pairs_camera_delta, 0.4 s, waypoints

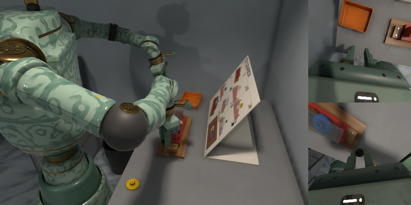R 40 138 806, 5 86 51, 47 43 -77, 23. L 61 -100 1127, 39 77 50, -28 62 -73, 28. Base. Camera 623, -6 -86 -51

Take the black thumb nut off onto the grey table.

R: position x=-10 y=+55 z=-5 rotation rx=+0.4 ry=+15.0 rz=+8.6 grip=-23 | L: position x=+0 y=+0 z=+0 | base forward=+0 left=+0 turn_left=+0.0
